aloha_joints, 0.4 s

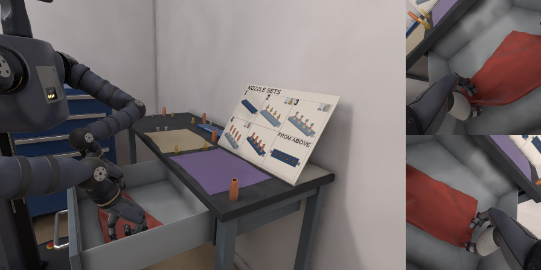R joints 20 74 -55 122 43 -49 33, 374 -297 692, -19 -8 -98, 91 37 -21, 30, tips 15 24 124, 24 69 125, 6 69 125, -10 40 66, -22 39 60. L joints 60 -2 -109 110 39 -104 139, 284 -73 691, -19 -8 -98, -91 -37 21, 30, tips 15 -25 125, 23 -69 125, 6 -70 126, -10 -40 66, -21 -39 59. Torso joints 613. Base. Camera 496 -831 1147, 15 94 -30, 99 -14 3
[1.047, -0.028, -1.910, 1.916, 0.689, -1.814, 2.424, 0.31, 0.015, -0.025, 0.125, 0.023, -0.069, 0.125, 0.006, -0.070, 0.126, -0.010, -0.040, 0.066, -0.021, -0.039, 0.059, 0.347, 1.289, -0.966, 2.131, 0.747, -0.860, 0.578, 0.31, 0.015, 0.024, 0.124, 0.024, 0.069, 0.125, 0.006, 0.069, 0.125, -0.010, 0.040, 0.066, -0.022, 0.039, 0.060, 0.613, 0.000, 0.000, 0.000]

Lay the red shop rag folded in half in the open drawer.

[1.071, -0.033, -1.823, 1.990, 0.737, -1.927, 2.424, 0.31, 0.015, -0.025, 0.125, 0.024, -0.070, 0.125, 0.006, -0.070, 0.125, -0.010, -0.040, 0.066, -0.021, -0.039, 0.058, 0.397, 1.351, -0.925, 2.208, 0.848, -0.907, 0.558, 0.31, 0.015, 0.024, 0.124, 0.024, 0.069, 0.125, 0.006, 0.069, 0.125, -0.010, 0.040, 0.066, -0.021, 0.039, 0.059, 0.612, 0.000, 0.000, 0.000]
